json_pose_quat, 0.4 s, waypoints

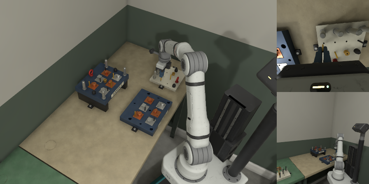R -184 -514 77, 0 0 -100, -92 -38 0, 5. Base. Camera 651 253 1142, -44 -51 -74, -79 61 4
{"arm": {"position": [-0.184, -0.514, 0.077], "rotation": [0.000, 0.831, -0.556, 0.000], "gripper": 0.005}, "base": [0.000, 0.000, 0.000]}

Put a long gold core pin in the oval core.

{"arm": {"position": [-0.074, -0.408, 0.118], "gripper": 0.000}}
